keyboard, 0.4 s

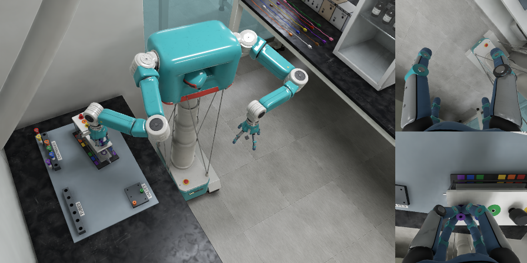R -342 1325 932, 0 100 -1, 10 1 99, 8, tips 0 -9 122, 8 0 121, 0 13 122, -14 0 122. L 374 1331 1014, 0 100 0, -90 0 -44, 126, tips 0 73 123, 73 0 123, 0 -73 123, -73 0 123. Base. Camera 1483, 7 79 61, 100 -9 0

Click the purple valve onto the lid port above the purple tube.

R> f11 s1 x8 thumb 1 1 -1 index -2 -2 -4 middle 4 1 3 ring -2 -2 4
